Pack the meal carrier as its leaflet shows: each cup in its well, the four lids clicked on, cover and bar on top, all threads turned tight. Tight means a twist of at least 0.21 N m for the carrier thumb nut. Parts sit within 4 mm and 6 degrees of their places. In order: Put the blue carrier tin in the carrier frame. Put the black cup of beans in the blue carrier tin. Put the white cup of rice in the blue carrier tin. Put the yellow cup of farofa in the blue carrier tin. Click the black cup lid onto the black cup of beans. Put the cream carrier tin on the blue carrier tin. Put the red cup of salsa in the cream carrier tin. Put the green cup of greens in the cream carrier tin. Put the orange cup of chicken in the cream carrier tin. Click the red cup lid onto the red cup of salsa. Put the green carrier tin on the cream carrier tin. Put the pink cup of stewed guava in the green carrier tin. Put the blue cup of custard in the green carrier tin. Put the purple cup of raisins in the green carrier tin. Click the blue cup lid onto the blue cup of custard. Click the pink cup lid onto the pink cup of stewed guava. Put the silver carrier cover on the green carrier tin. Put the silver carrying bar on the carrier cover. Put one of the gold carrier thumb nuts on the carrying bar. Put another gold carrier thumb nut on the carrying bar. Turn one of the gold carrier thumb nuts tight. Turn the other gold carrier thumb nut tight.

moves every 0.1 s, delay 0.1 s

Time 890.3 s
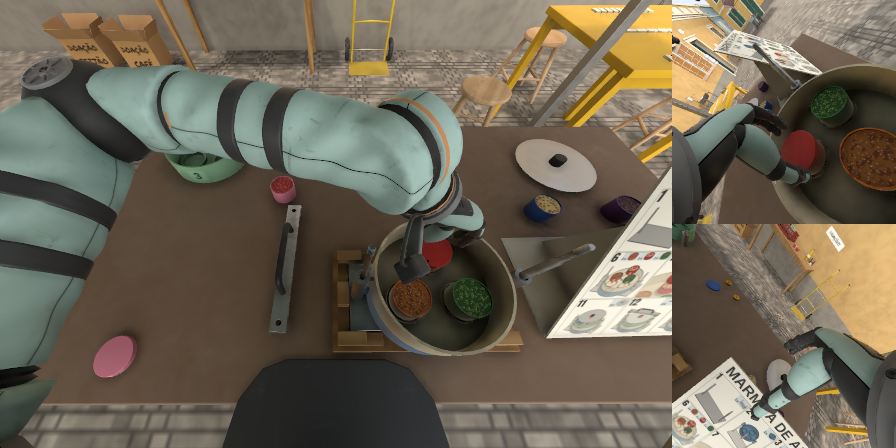C560 R600530296500600500483500599081t513490603i518589604m503590605e614506203 L535579286502600501402503482063t513499604i518423605m503423605e439539301 E500543

hold
Lt500494500i500506500m501506500
Lt500488500i500511500m501511500
Lt500487500i500512500m500512500
Lt500497500i500501500m500501500
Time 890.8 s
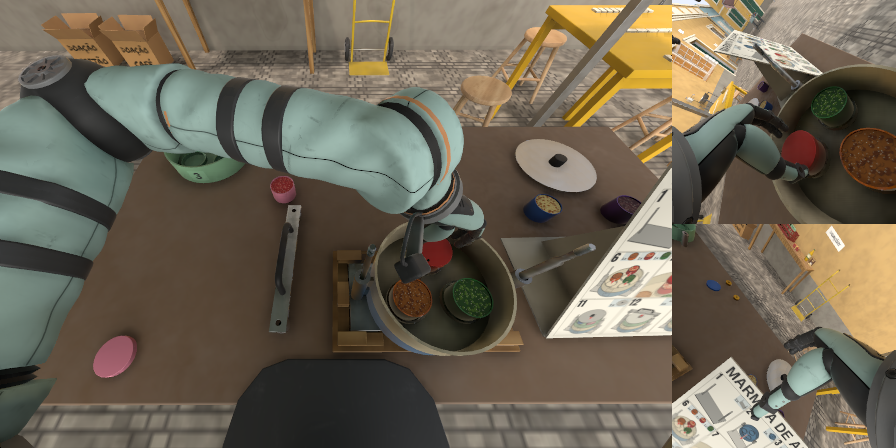C560 R600530296500600500483500599081t513490603i518589604m503590605e614506203 L535579286502600501402503482048t513492604i518431605m504431605e439539301 E500543

Lt501489499i499507499m500503500
Lt500498500i500504500m500503500
Lt500497500
Lt500492499i500506500m500504500
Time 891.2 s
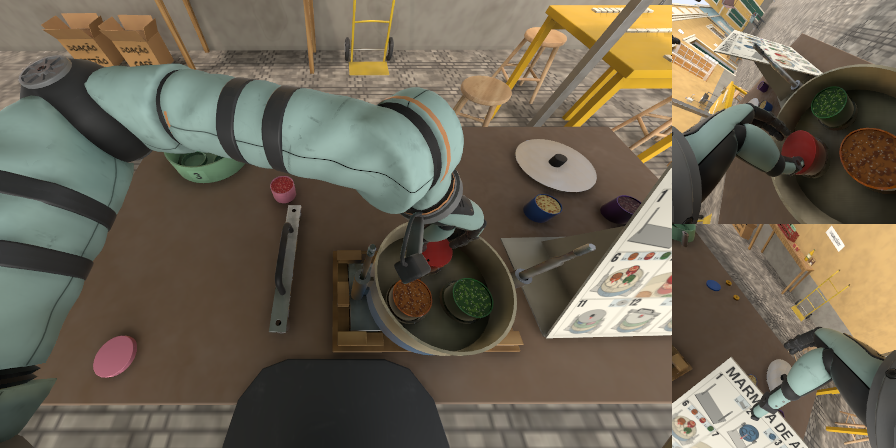C560 R600530296500600500483500599081t513490603i518589604m503590605e614506203 L535579286502600501402503482035t513484604i518437605m504436605e439539301 E500543

Lt499500500i500501500m500501500
L499498501i500499500
hold
Lt500502500
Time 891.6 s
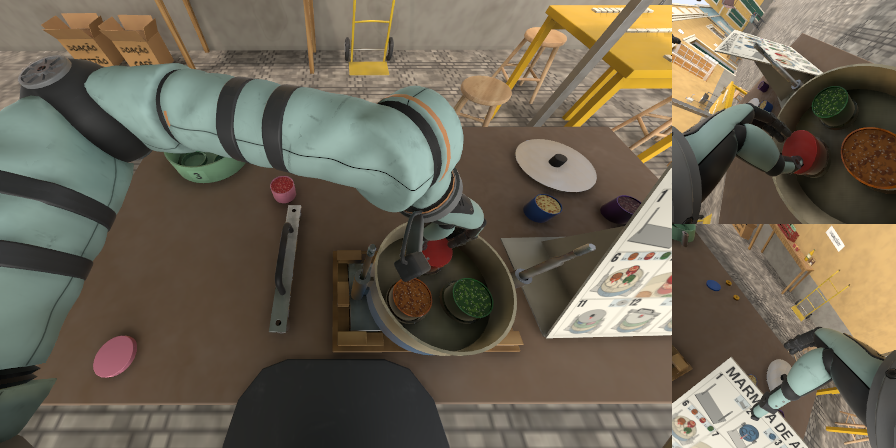C560 R600530296500600500483500599081t513490603i518589604m503590605e614506203 L535579287502600501402503482032t513483604i518438605m504437605e439539301 E500543

L498499499
L498500499
L499502499
L499503499
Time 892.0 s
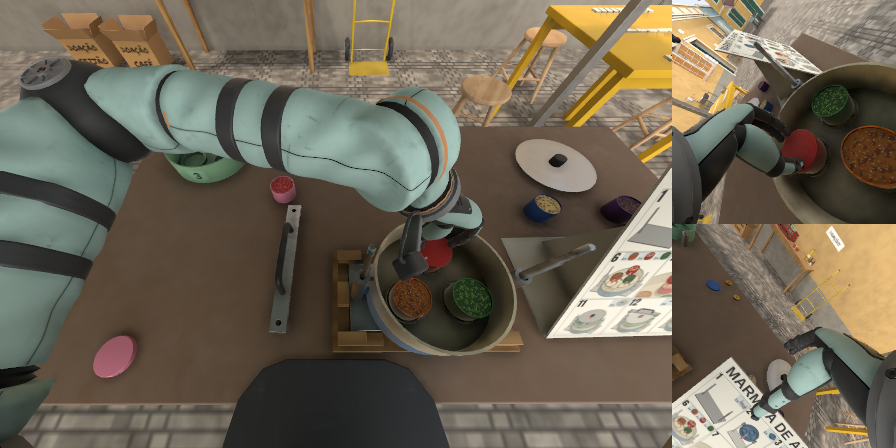C560 R600530296500600500483500599081t513490603i518589604m503590605e614506203 L535580287502600501402503482034t512484604i518437605m504437605e439539301 E500543

L499504499
L499504499
L499504499
L500505499
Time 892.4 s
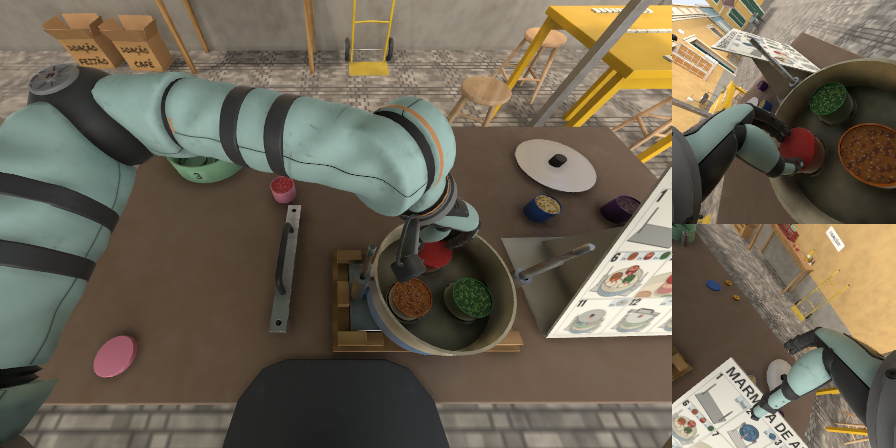C560 R600530296500600500483500599081t513490603i518589604m503590605e614506203 L535581287503600501402503482034t512484604i518437605m504437605e439540301 E500543

hold
Lt501500501
hold
L499505499t501499501
hold
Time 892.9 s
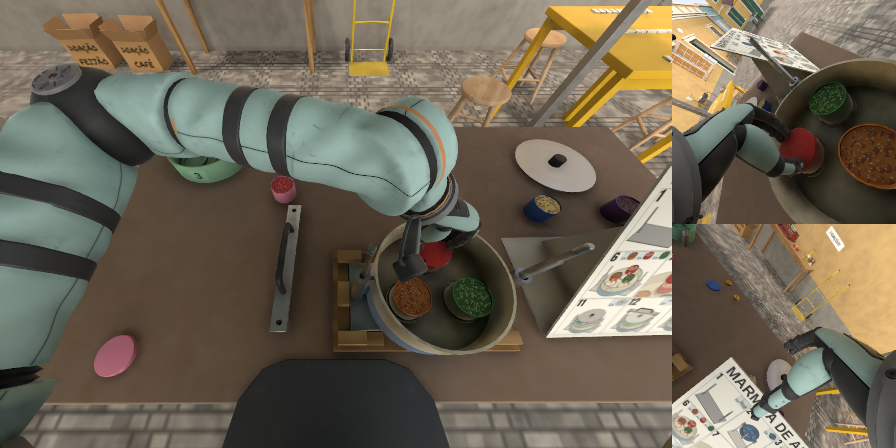C560 R600530296500600500483500599081t513490603i518589604m503590605e614506204 L535581287502600500402502482034t512484604i518438605m504437605e440540302 E500543

hold
L499500500t501501500i500497500m500498500
L499494500t501502500
L499481499
L499469498
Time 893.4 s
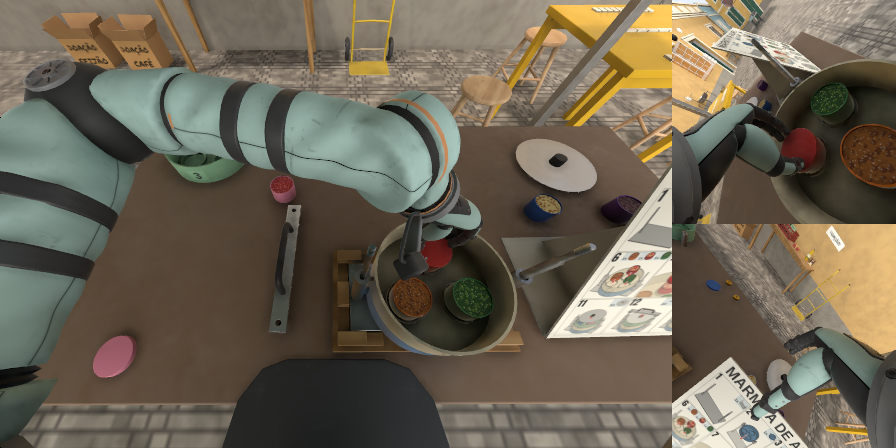C560 R600530296500600499483501599081t513490603i518589604m503590605e614506203 L535579287502600500402502482037t513485605i518435605m503436605e439539301 E500543

L499465498i500501500
L499467498i500501500
L499475499
L499485500
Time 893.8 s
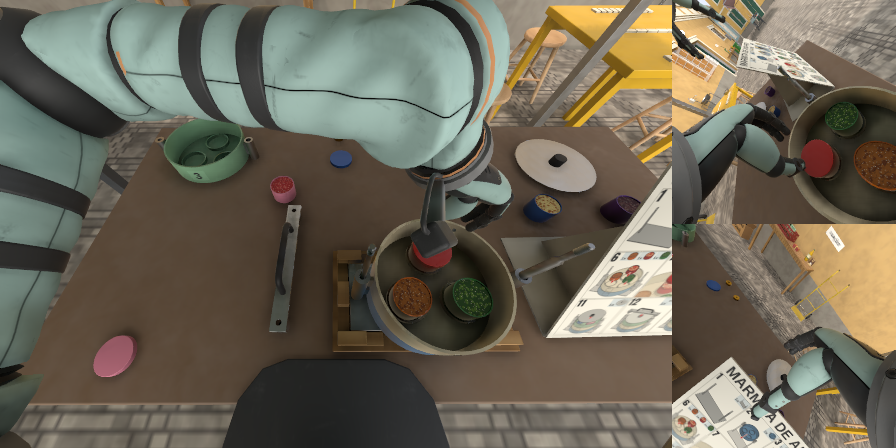C560 R600530296500600500483500599081t513490603i518589604m503590605e614506203 L535566287502600501402503482038t513486605i518436605m503435605e439530300 E500543

L499492500
hold
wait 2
L498499500
L494500509502501502500
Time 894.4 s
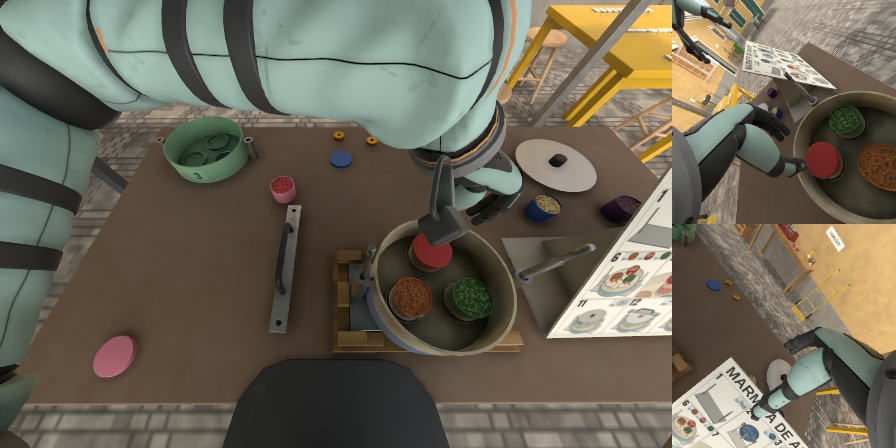C560 R600530296500600500483500599081t513490603i518589604m503590605e614506203 L535563287502600501402503482038t513486605i518436605m503435605e439528299 E500543

L487503524505502505500
L476506540507504509500e488511502
L464509553507507513500
L451513562507510517500
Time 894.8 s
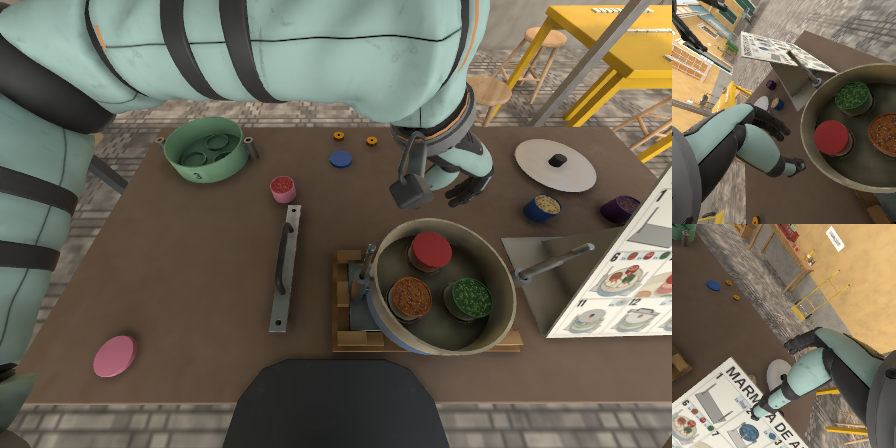C560 R600530296500600500483500599081t513490603i518589604m503590605e614506203 L529565298495600507401496486038t513486605i518436605m503435605e435530300 E500543

L437516565506514519500
L424517565503518519500
L414519560499523518500
L407520552495526515500e473512495
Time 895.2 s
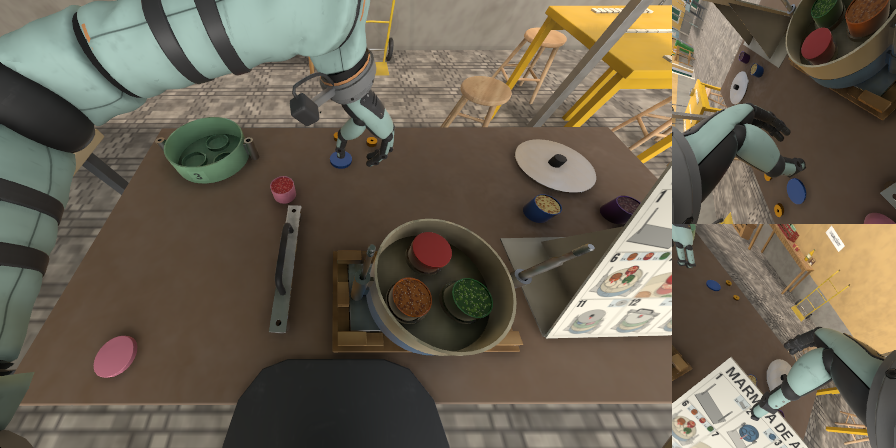C560 R600530296500600500483500599081t513490603i518589604m503590605e614506203 L502572326472594518404471505038t513486605i518436605m503435605e424536299 E500543

L405520542493528511500e473510493
L407519531492528506500e475510492
L414517521492527502500e478510492
L423515512493525498500e480509491
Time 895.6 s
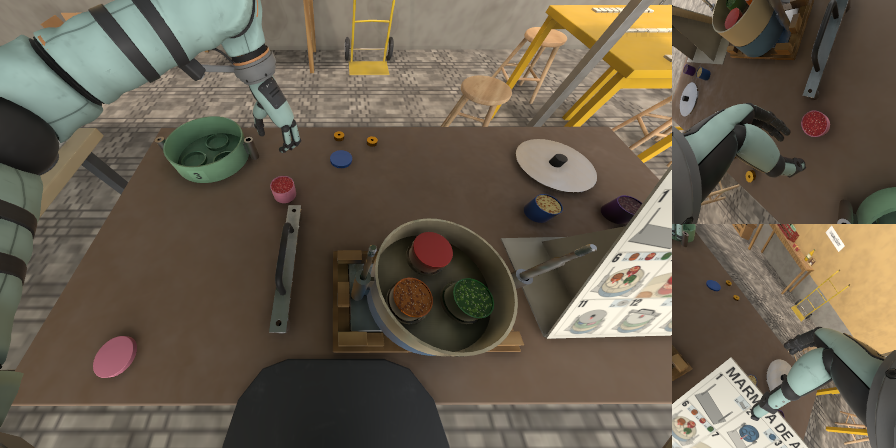C560 R600530296500600500483500599081t513490603i518589604m503590605e614506203 L462582346467592522420460546038t513486605i518436605m503435605e411541296 E500543

L435513506495521496500e484508493
L451508502497516496500e489505495
L467505499498511497500e494504497
L483502499499506499500e498503499
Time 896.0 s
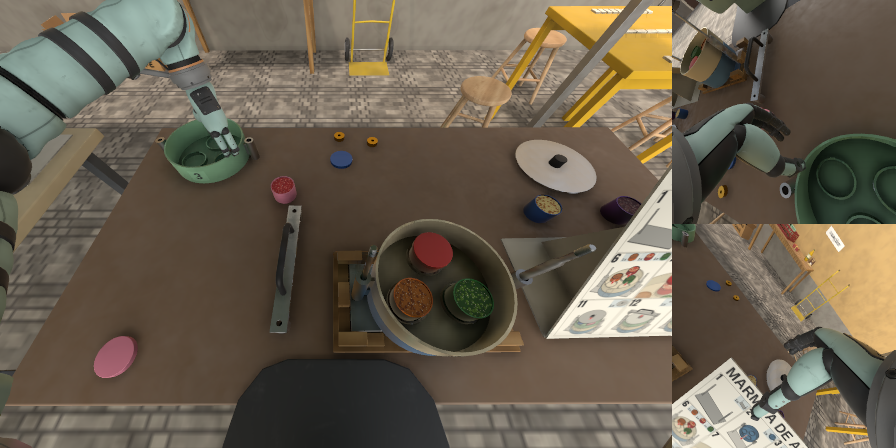C560 R600530296500600500483500599081t513490603i518589604m503590605e614506203 L434588350479595523437469572038t513486605i518436605m503435605e403544292 E500543

L495500499e502501501
L499499499500500500500
hold
hold
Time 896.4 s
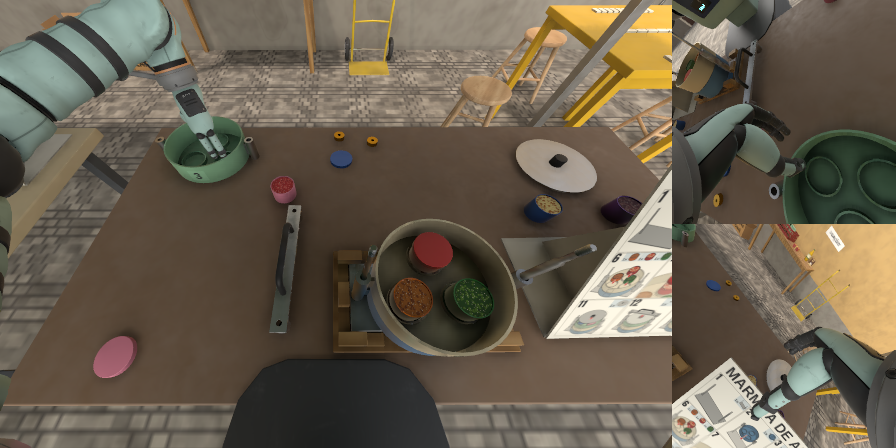C560 R600530296500600500483500599081t513490603i518589604m503590605e614506203 L430589350482596523441471575038t513486605i518436605m503435605e402544291 E500543

L500504498t500495500i500504500m500504500
L500510497i500505500
L499515497t500495500i500505500m500504500
L499520497500501501500t500496500i500505500m500504500
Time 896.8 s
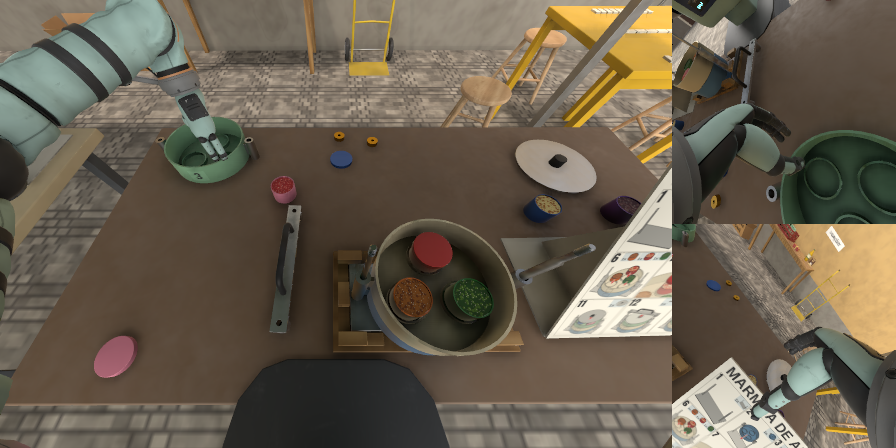C560 R600530296500600500483500599081t513490603i518589604m503590605e614506203 L430591350482596523441471575032t513483605i518439605m504438605e401546291 E500543

L500523497t500496500i500504500m500504500
L499525498t499500500i500501500m500499500
L499524498t500492499i500505499m500502500
L500521498t500498500i500501500
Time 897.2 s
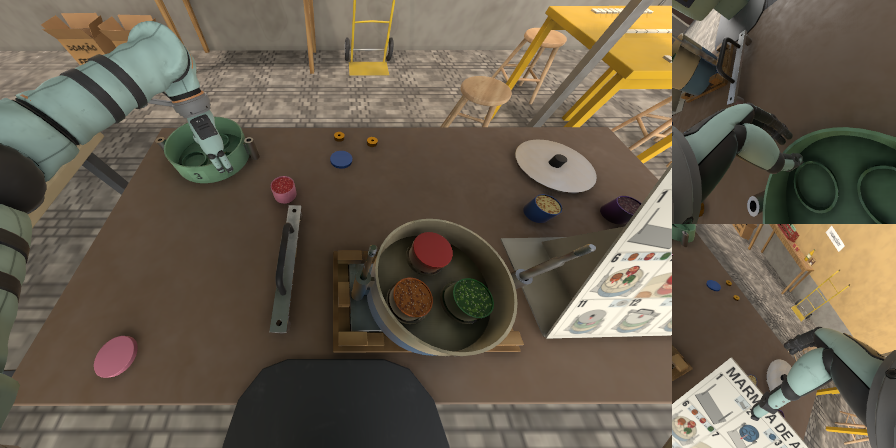C560 R600530296500600500483500599081t513490603i518589604m503590605e614506203 L429602349481596523442471576024t513479605i518443605m504442605e401552291 E500543

L500515499t500494499i500504500
L500509499t501488497i500507498m500505499
L500504499t500502500i500499500m500501500
hold
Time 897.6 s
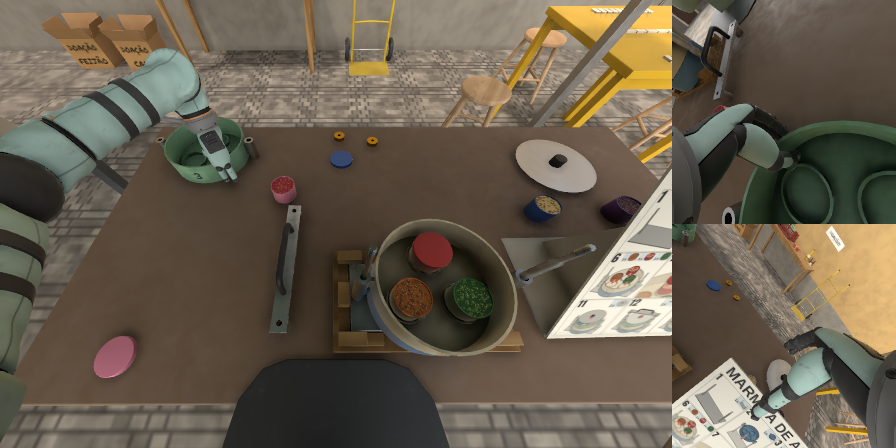C560 R600530296500600500483500599081t513490603i518589604m503590605e614506203 L430609349481596523442471576014t513472604i518448605m504444605e401556291 E500543

hold
hold
Lt500499500i500502500m500502500
Lt500496500i500504500m500504500
Li500504500m500504500
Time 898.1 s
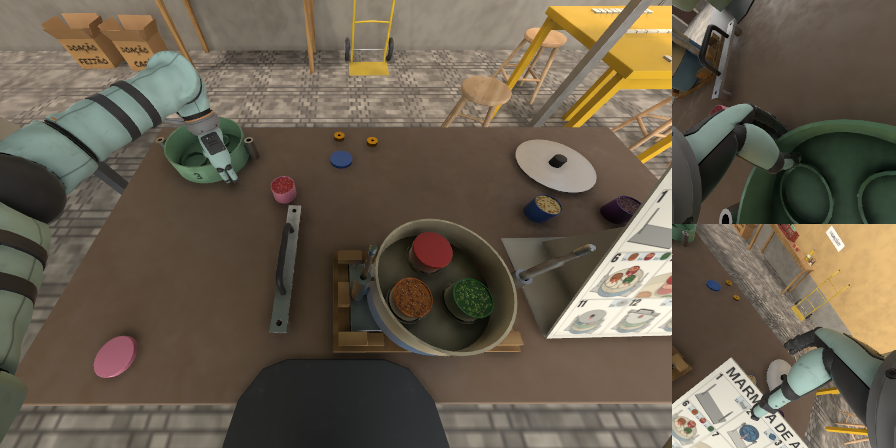C560 R600530296500600500483500599081t513490603i518589604m503590605e614506203 L430610349481596523442471576019t513477604i518445605m504444605e401556291 E500543

Lt500496500i500504500m500504500
Lt500497500i500504500m500504500
Lt500497500i500504500m500504500
Lt500497500i500505500m500504500
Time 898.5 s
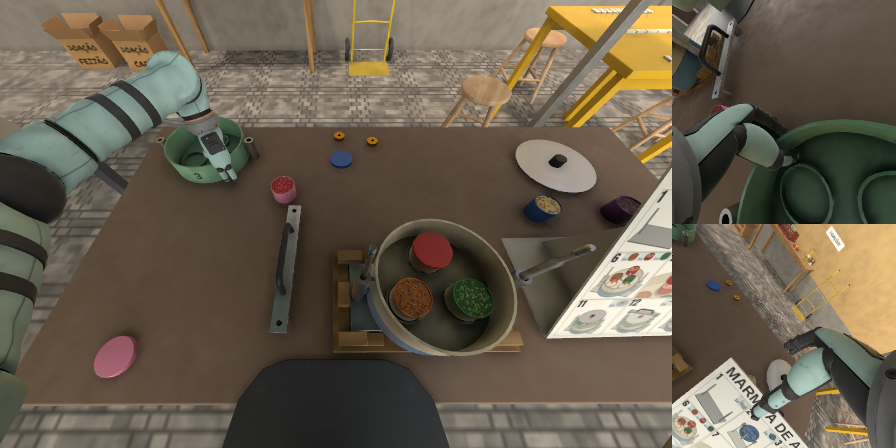C560 R600530296500600500483500599081t513490603i518589604m503590605e614506203 L430610349481596523442471576010t513472604i518450605m504450605e401556291 E500543

Lt499497500i500505500m500505500
Lt499497500i500505500m500505500
Lt500496500i500504500m500505500
Lt501500500i500502500m500501500
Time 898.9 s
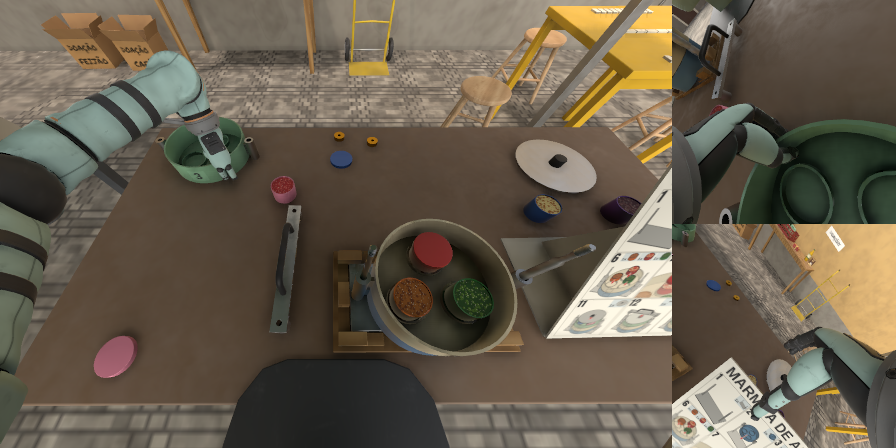C560 R600530296500600500483500599081t513490603i518589604m503590605e614506203 L430610349481596523442471576002t513469604i518455606m504455605e401556291 E500543

Lt501489496i499508496m500503498
Lt502479491i498514493m500506496
Lt503472486i498518490m501509495
hold
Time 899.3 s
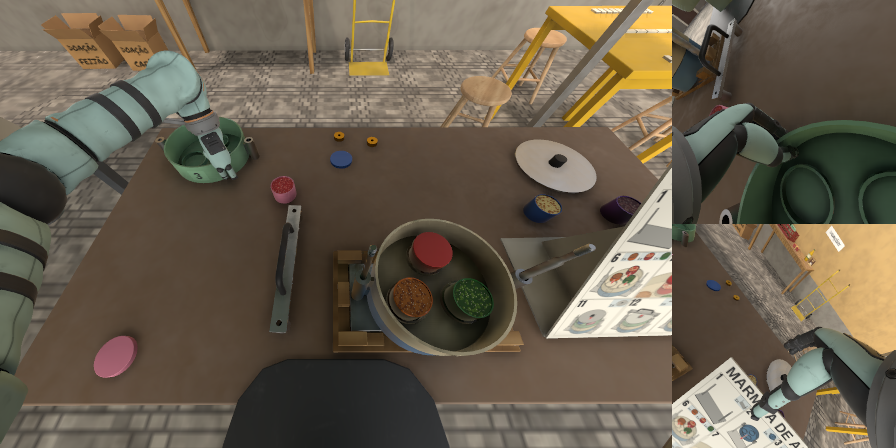C560 R600530296500600500483500599081t513490603i518589604m503590605e614506203 L430610349481596523442471576000t513468604i518457605m503456605e401556291 E500543

Lt503473486i496517491
hold
hold
L500498498501500500500
hold
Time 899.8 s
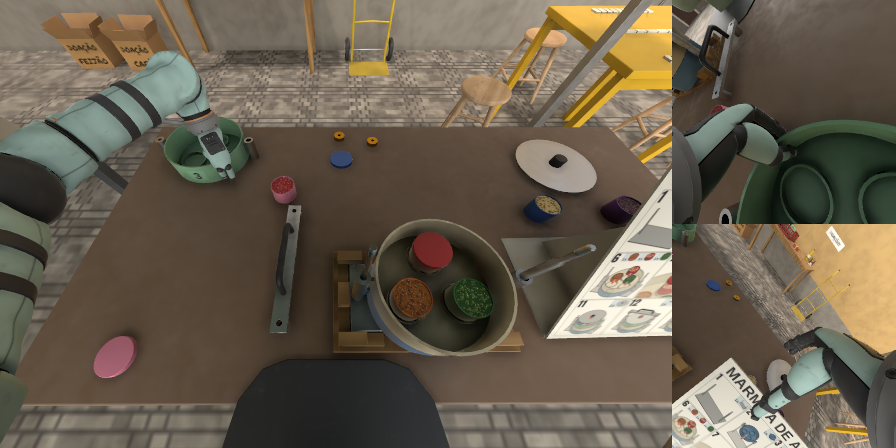C560 R600530296500600500483500599081t513490603i518589604m503590605e614506203 L430610349482596523442471576000t513467604i518457605m505456605e402556291 E500543

L500495499
L500491499
L500484499
L500479498
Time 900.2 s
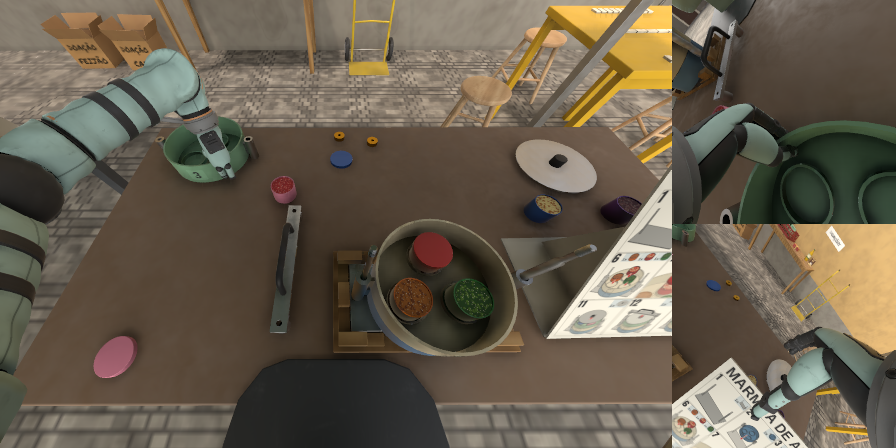C560 R600530296500600500483500599081t513490603i518589604m503590605e614506203 L430609349482596523441471576000t513467604i518457605m505456605e401556290 E500543

L500476498
L499477499
L500482499
L500489499
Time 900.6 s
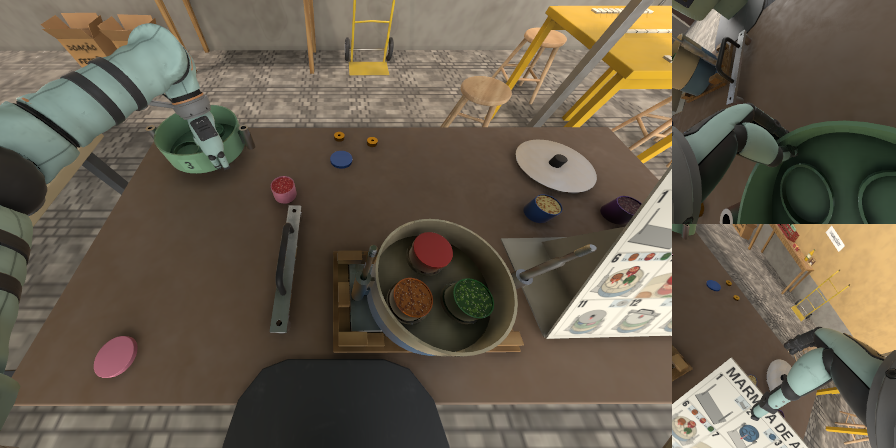C560 R600530296500600500483500599081t513490603i518589604m503590605e614506203 L430600349482596523441471576000t513467604i518457605m505456605e401551291 E500543

L500493499t504473486i498518491m499509495
hold
hold
hold
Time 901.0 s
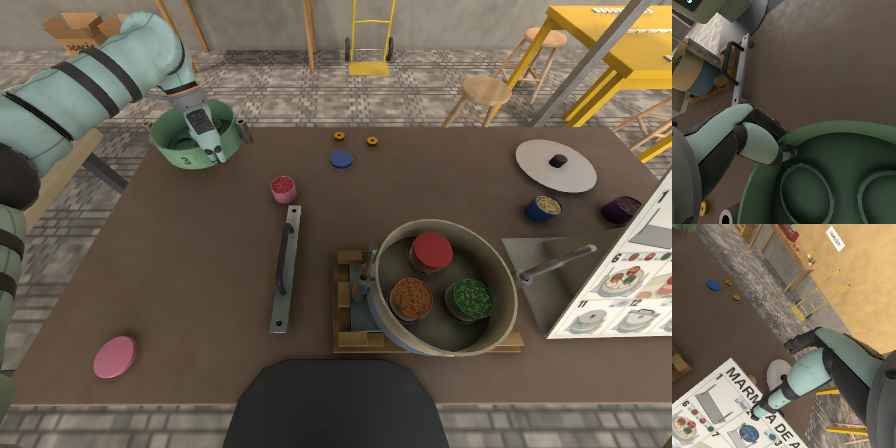C560 R600530296500600500483500599081t513490603i518589604m503590605e614506203 L430597349482596523441471576000t513467604i518457605m504456605e401549291 E500543

R500496498 L500495498
R500489496501500500500e502492501 L500487498502500501500e505493499
R500481495e504483500 L500478498e509486497
R500474495e506477501 L500472497e513480497
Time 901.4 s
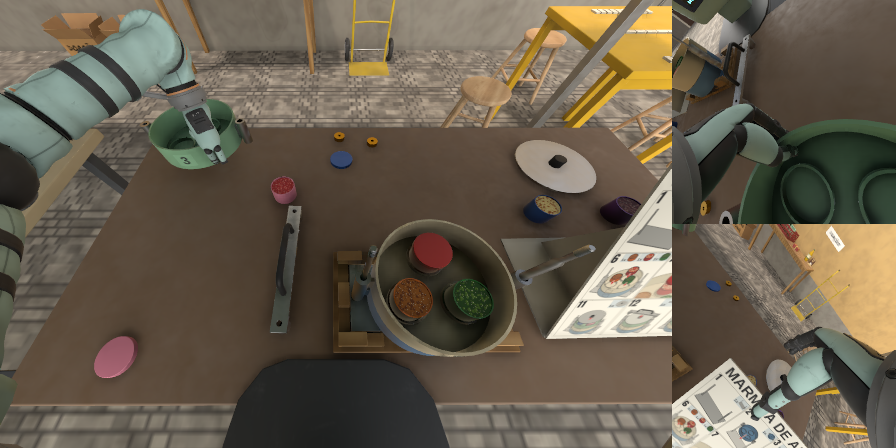C560 R600529296500600500483500599081t513490603i518589604m503590605e614506203 L430597349482596523442470576000t513467604i518457605m504456605e401549291 E500543

R500472496e506476505 L500471497e514479498
R499475499e506478505 L500473498e514480498
R499479501e506480504 L500478500e514482498
R500481500e506482503 L500481500e515483498
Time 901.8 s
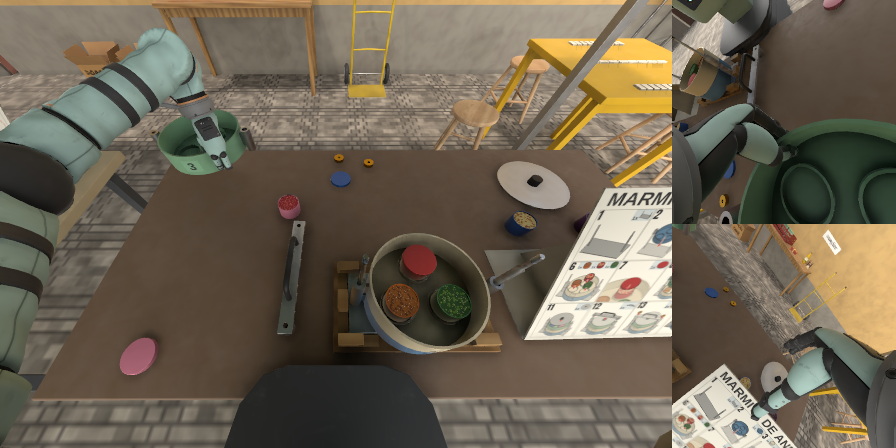C556 R600530303500600500483500599081t513490603i518589604m503590605e616508211 L430597357482595524441470575000t513467604i518457605m504456605e405552297 E500543

R500481499e506482503 L500480499e515483498
R500480499e506482504 L500480498e516482498
R500480499e506482505 L499480498e518482498
R499483500e506482505 L500482499e521483499
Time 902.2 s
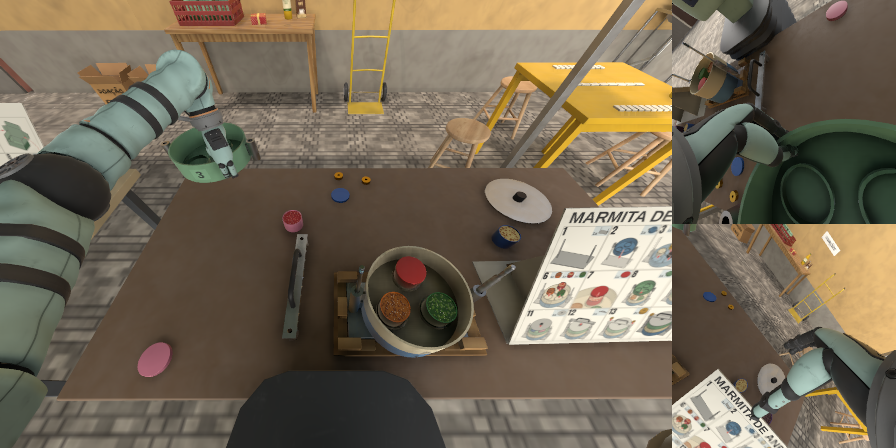C553 R601533309500600500483500599081t513490603i518589604m503590605e618511217 L430600363482596523441470575000t513467604i518457605m504456605e411555302 E500543

R499488501500500500500e506483505 L500488499e523484499
R500495501e503491505 L500496499e516494501
R500500500500500500500 L500499498501500501500e507501503
Le502502503
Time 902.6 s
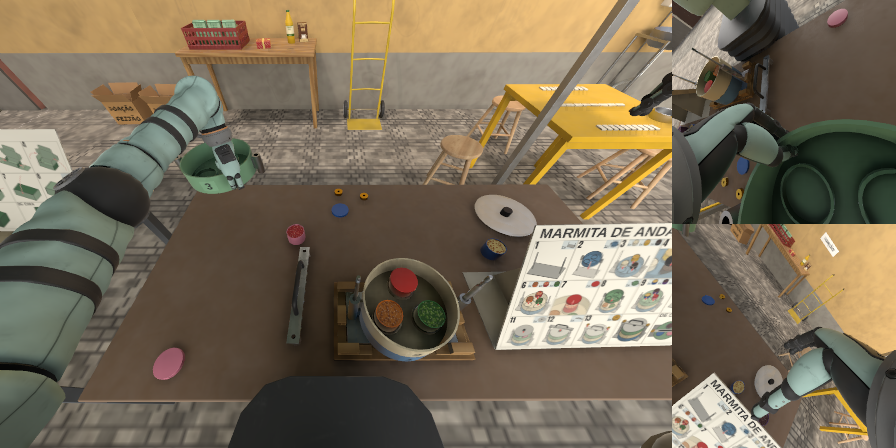C551 R600538316500600500483500599081t513490603i518589604m503590605e620514224 L430606369482596523441471576000t513467604i518457605m504456605e419560307 E500543

hold
hold
hold
R499497497 B496493500
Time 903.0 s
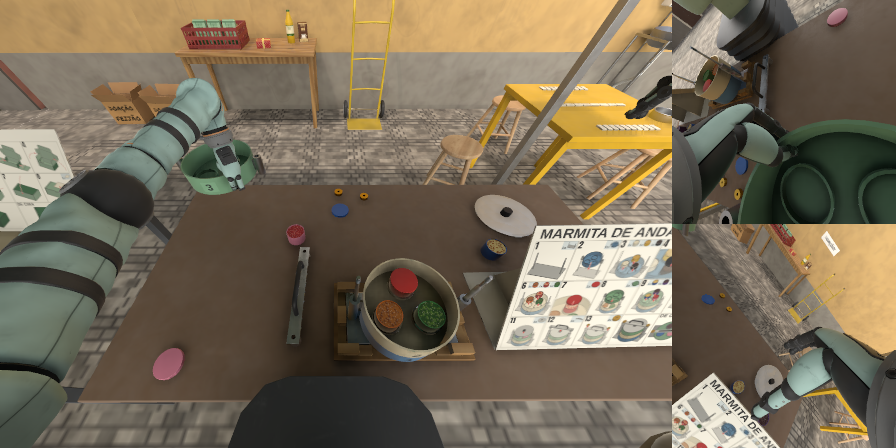C551 R601539316500600500483500599081t513490603i518589604m503590605e620514223 L430606369482596523442471576000t513467604i518457605m504456605e420560306 E500543

L500497498 B490480500
B483467499
B479459499
B478456499
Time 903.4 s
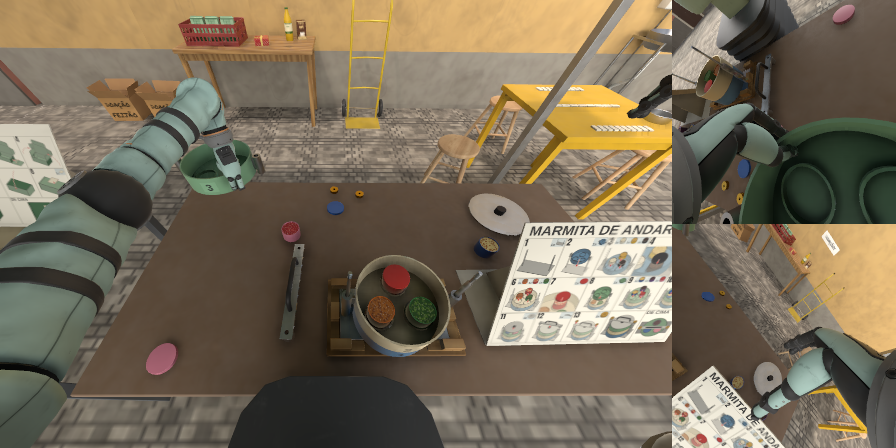C551 R601538315501600499483501599081t513490603i518589604m503590605e623513221 L431607368482596523441471576000t513467604i518457605m504456605e422560304 E500543

B480461499
B486472499
B493486499
hold
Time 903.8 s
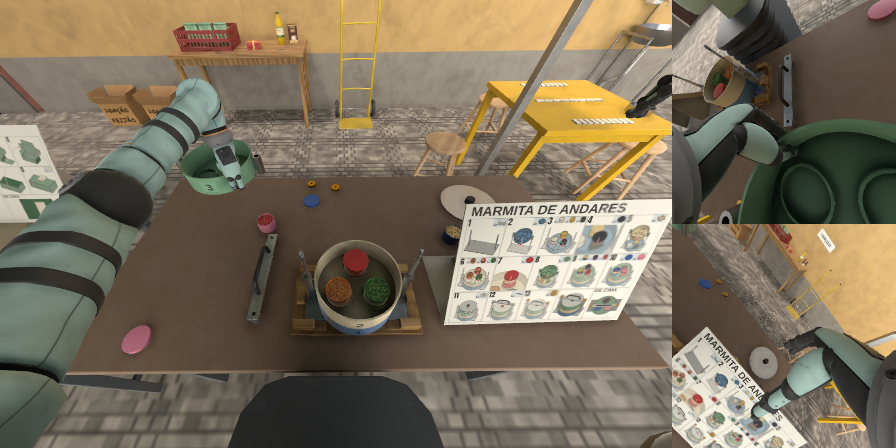C551 R600539316499600500483500599081t513490603i518589604m503590605e617514226 L428605369481595524442469575000t513467604i518457605m504456605e416560308 E500543

hold
hold
hold
hold
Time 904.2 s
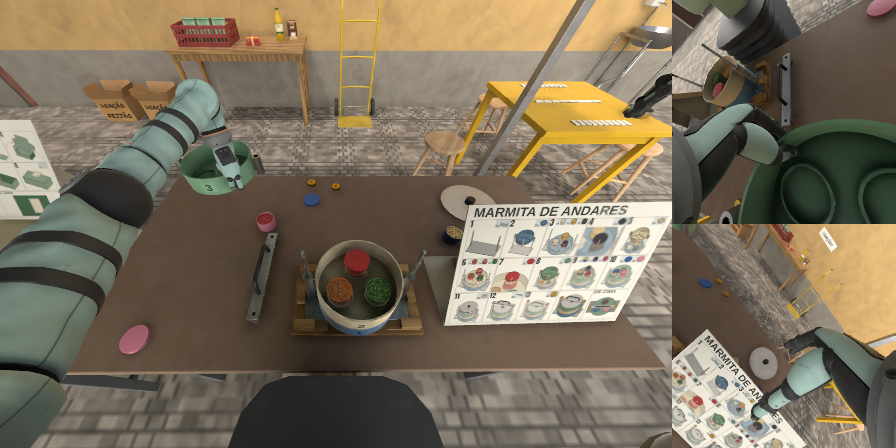C551 R600538316501600499483501599081t513490603i518589604m503590605e622514223 L430607368482596523441471576000t513467604i518457605m504456605e421560305 E500543

hold
hold
hold
hold
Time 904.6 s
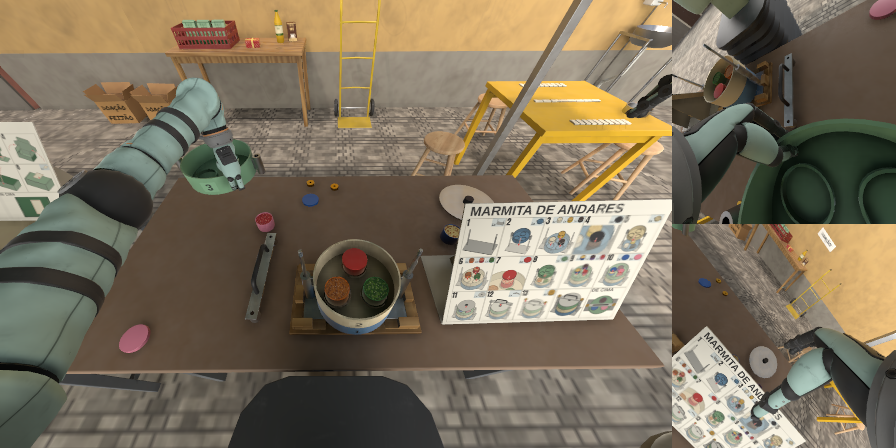C551 R600538316500600500483500599081t513490603i518589604m503590605e620514224 L429606369482595524442470575000t513467604i518457605m504456605e419560307 E500543

hold
hold
Le500492501
Le499487501
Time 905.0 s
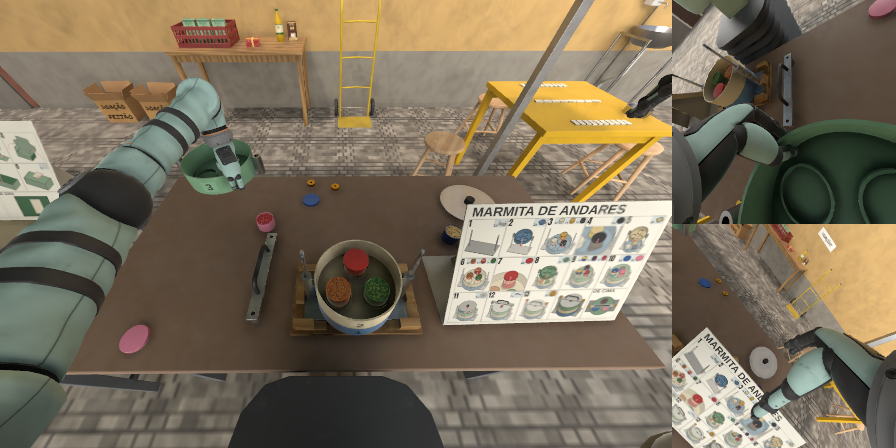C551 R600538316500600500483500599081t513490603i518589604m503590605e620514223 L430606369482595523442470575000t513467604i518457605m504456605e419560306 E500543

L499497498e499487502
Le500488502
Le501489502
L499497498e502489502
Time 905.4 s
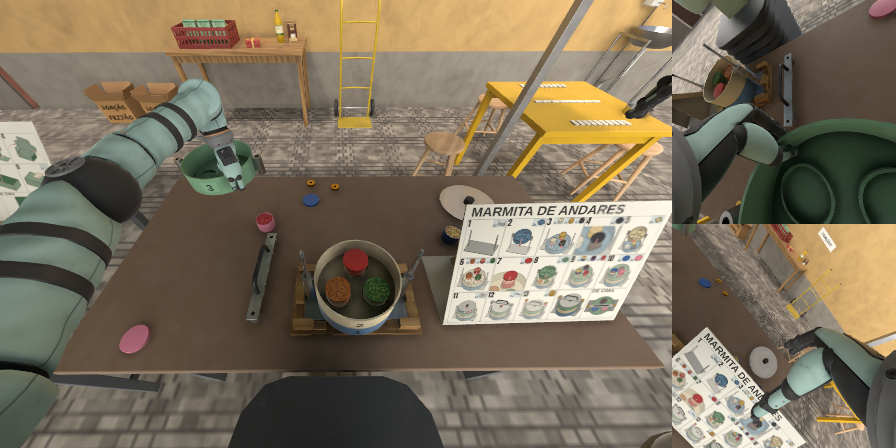C551 R600538316500600500483500599081t513490603i518589604m503590605e620514223 L430606369482595523442470576000t513467604i518457605m504456605e418555306 E500543

Le503491502
hold
hold
hold
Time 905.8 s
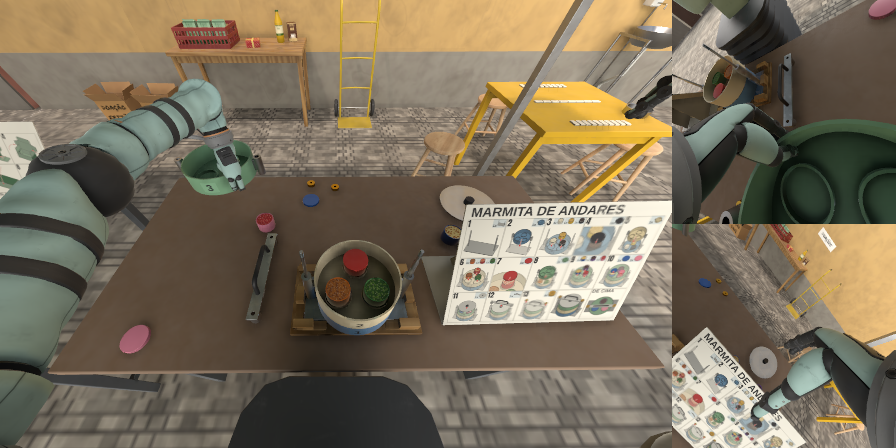C551 R600539316500600500483500599081t513490603i518589604m503590605e620514223 L430606369482595523442470576000t513467604i518457605m504456605e418551306 E500543

L500494498
L501490496
L506485493
L512481488e488496497
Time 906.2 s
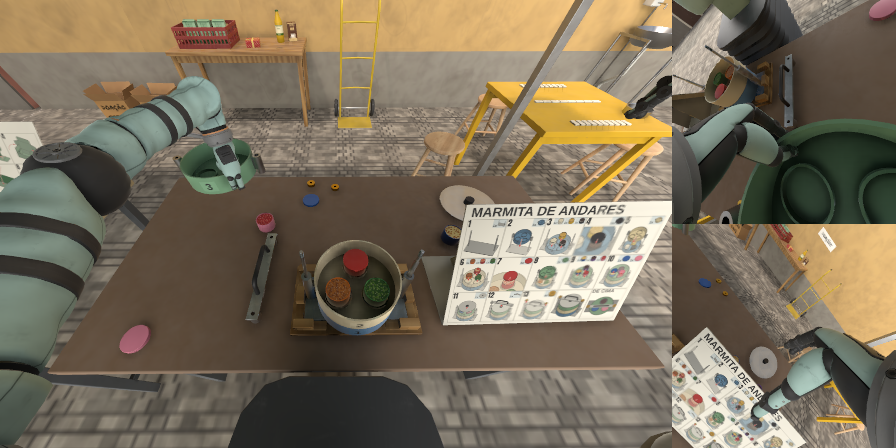C551 R600539316500600500483500599081t513490603i518589604m503590605e620514223 L430605368482595523442470575000t513467604i518457605m504456605e417550306 E500543

L519479482e482496494
L524480477e482492493
L529483473e486491494
L532484471e491489495
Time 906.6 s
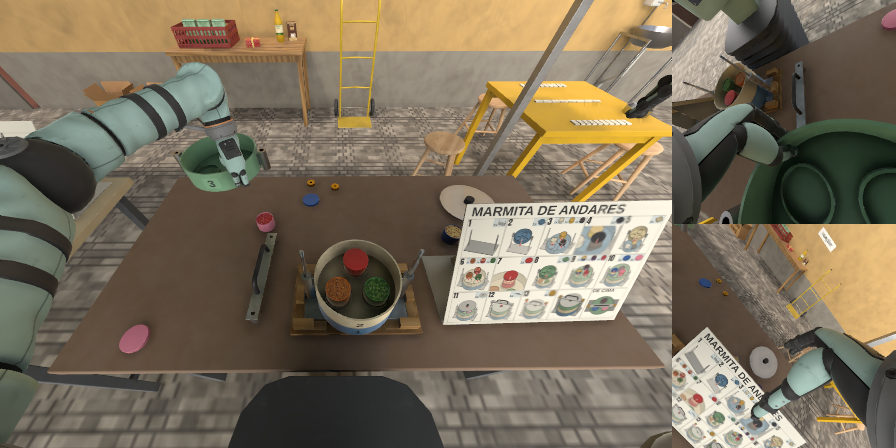C551 R600538316500600500483500599081t513490603i518589604m503590605e620514223 L438597361481595524442470575000t513467604i518457605m504456605e409547303 E500543

L534486470e495491497
R500499498 L534487470e499491499
L534489470e502491500
L534489470e504492501
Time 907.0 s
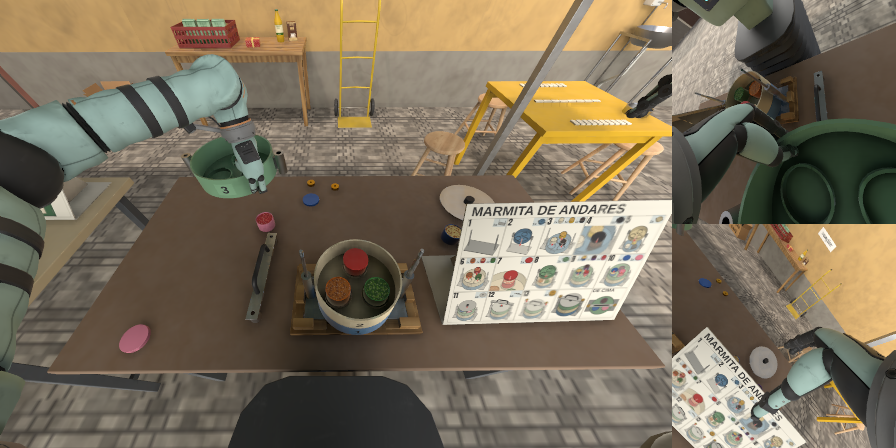C551 R600538316500600500483500599081t513490603i518589604m503590605e620514224 L453592349481595524442469575000t513467604i518457605m504456605e405542301 E500543

L534490470e506494502
L534490470e509492503
L535489470
L535490469
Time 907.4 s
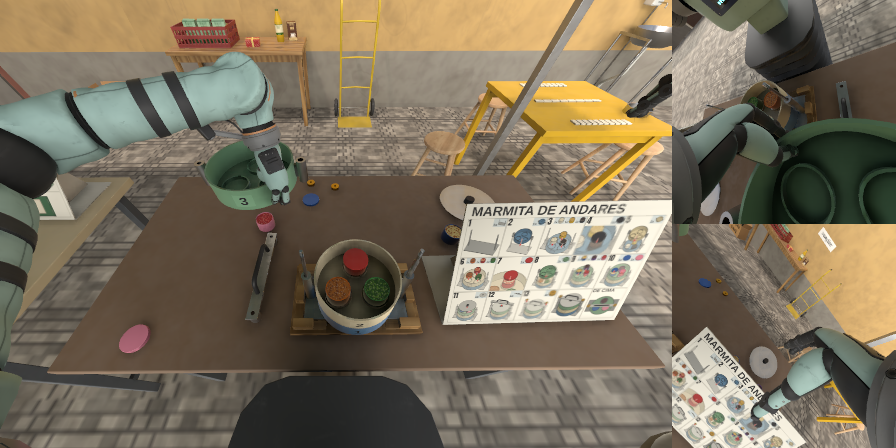C551 R600538316500600500483500599081t513490603i518589604m503590605e620514224 L468588336481595524442469575000t513467604i518457605m504456605e407539301 E500543

L534490470
L534490470
L534489470
L533489470
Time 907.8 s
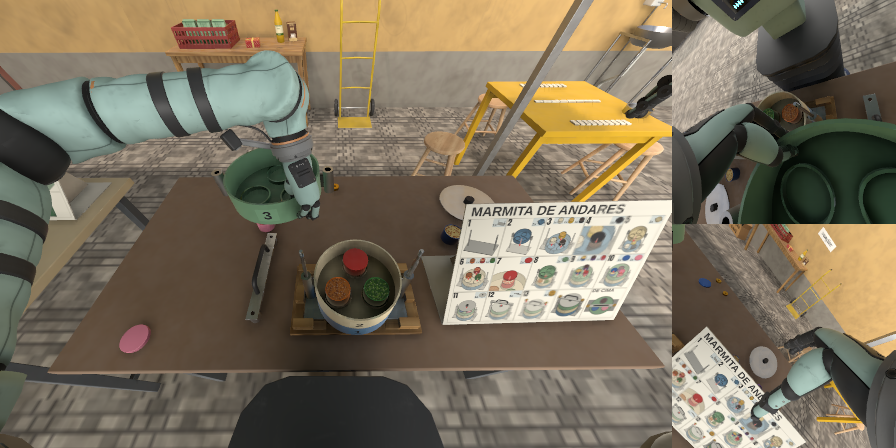C551 R600538316500600500483500599081t513490603i518589604m503590605e620514224 L483584323481595524442470575000t513467604i518457605m504456605e414535303 E500543

L533490470
L534490470
L534490470t503473486m500508496
L533491470500499499500e529490502
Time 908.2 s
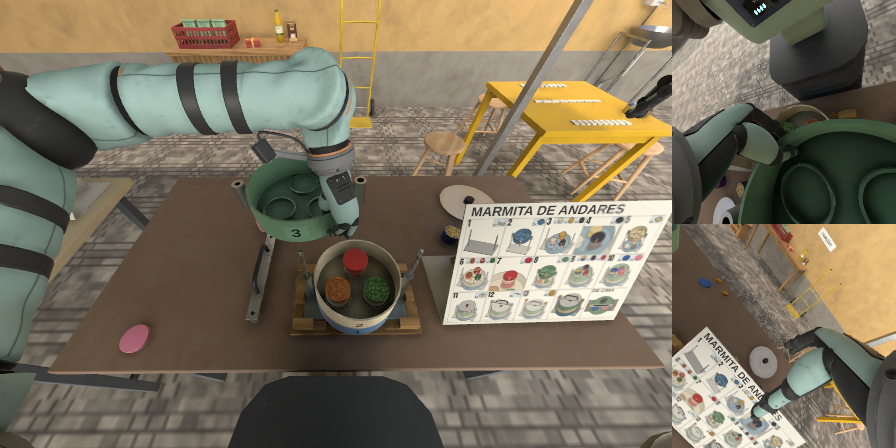C551 R600538316500600500483500599081t513490603i518589604m503590605e620514224 L498581311481595524442470575000t513467604i518457605m504456605e424531305 E500543

L533492470e530491501
L533494470e533492500
L532497471e533492499
L530501474e532495498
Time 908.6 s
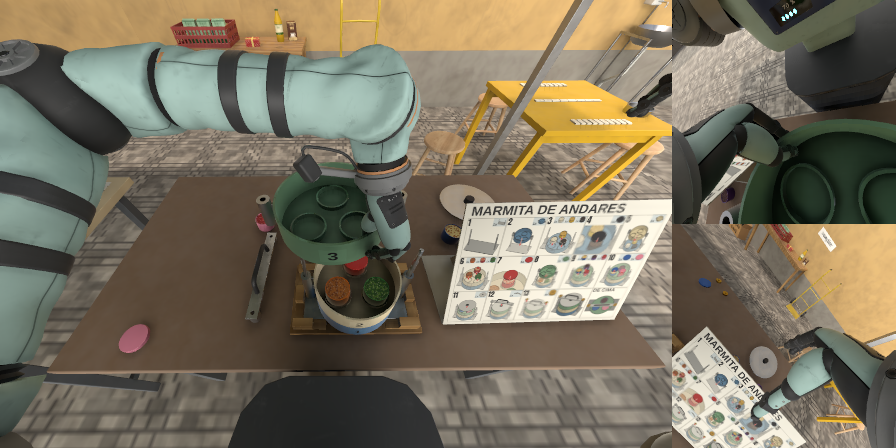C551 R600538316500600500483500599081t513490603i518589604m503590605e620514224 L513578298482596523441470575000t513467604i518457605m504456605e437527306 E500543

L523508480
L514513486
L506512493
L501507498
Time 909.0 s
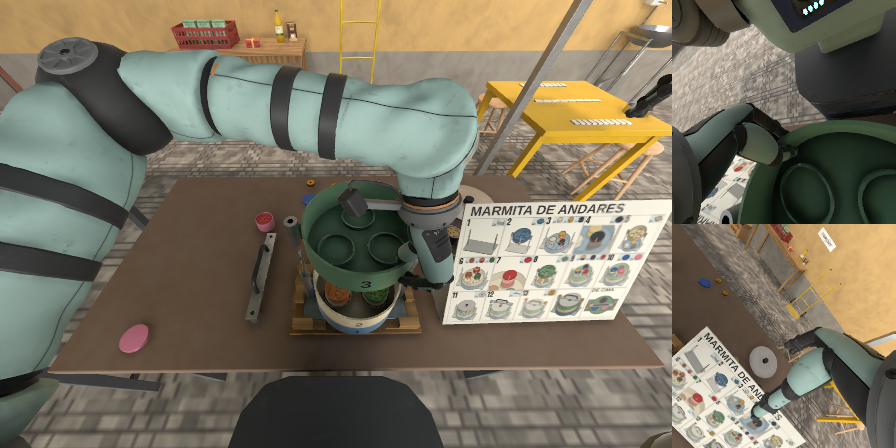C551 R600538316500600500483500599081t513490603i518589604m503590605e620514224 L523582289482596523441470575000t513467604i518457605m504456605e447527306 E500543

L499503499
hold
hold
hold
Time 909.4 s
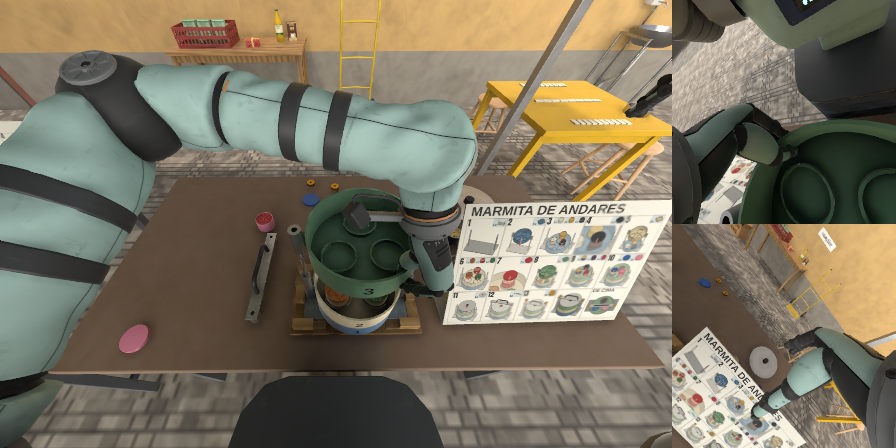C551 R600538316500600500483500599081t513490603i518589604m503590605e620514224 L524585289482596523441471575000t513467604i518457605m504456605e448529306 E500543

L499498499501500501500
L498499499
L498501498501501502500
L499502498
